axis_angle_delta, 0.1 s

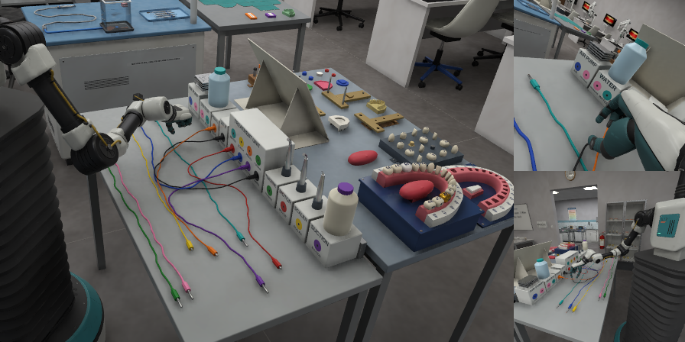R 465 -413 75, 30 9 -95, 92 -27 27, 13, tips 15 27 124, 15 66 126, 7 44 74, -10 40 66, -22 39 60. Base. Camera -1025 -1059 1022, 80 18 -57, 28 -96 9

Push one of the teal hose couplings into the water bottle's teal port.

position: -0.7 0.7 -0.2; rotation: 0.73 -0.10 -0.68 9.6; gripper: 1.3; thumb: 0.1 0.0 -0.1; index: 0.0 0.0 -0.1; middle: 0.0 0.0 0.0; ring: 0.0 0.0 0.0; little: 0.0 0.0 0.0
